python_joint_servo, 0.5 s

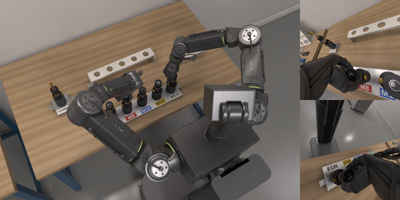R joints 111 36 -124 101 124 -59 -73, 461 -131 151, 15 -26 -95, -49 82 -30, 33, tips 12 15 104, 20 59 105, 5 61 105, -8 34 53, -18 33 48. L joints 119 30 -132 116 85 -67 124, 465 137 152, -22 -20 -96, -70 -65 29, 33, tips 13 -16 104, 20 -62 105, 5 -61 105, -8 -33 53, -17 -33 48. Torso joints 773. Base. Camera -79 367 1284, 38 -26 -89, -48 -87 5
right.servo_j([1.930, 0.628, -2.164, 1.768, 2.162, -1.032, -1.275])
right.gripper.move(0.033)
right.move_thumb(0.012, 0.015, 0.104)
right.move_index(0.020, 0.059, 0.105)
right.move_middle(0.005, 0.061, 0.105)
right.move_ring(-0.008, 0.034, 0.053)
right.move_little(-0.018, 0.033, 0.048)
left.servo_j([2.085, 0.527, -2.300, 2.025, 1.479, -1.176, 2.171])
left.gripper.move(0.033)
left.move_thumb(0.013, -0.016, 0.104)
left.move_index(0.020, -0.062, 0.105)
left.move_middle(0.005, -0.061, 0.105)
left.move_ring(-0.008, -0.033, 0.053)
left.move_little(-0.017, -0.033, 0.048)
torso.move(0.773)
base.move(0.000, 0.000, 0.000)

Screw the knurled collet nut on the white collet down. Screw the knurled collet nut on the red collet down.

right.servo_j([2.003, 0.728, -2.220, 1.994, 1.583, -0.805, 0.421])
right.gripper.move(0.018)
right.move_thumb(0.015, 0.029, 0.102)
right.move_index(0.019, 0.051, 0.103)
right.move_middle(0.005, 0.053, 0.102)
right.move_ring(-0.008, 0.034, 0.051)
right.move_little(-0.017, 0.033, 0.045)
left.servo_j([1.966, 0.747, -2.162, 2.029, 1.427, -0.913, 0.830])
left.gripper.move(0.018)
left.move_thumb(0.014, -0.031, 0.101)
left.move_index(0.019, -0.052, 0.104)
left.move_middle(0.005, -0.052, 0.103)
left.move_ring(-0.008, -0.033, 0.049)
left.move_little(-0.018, -0.033, 0.045)
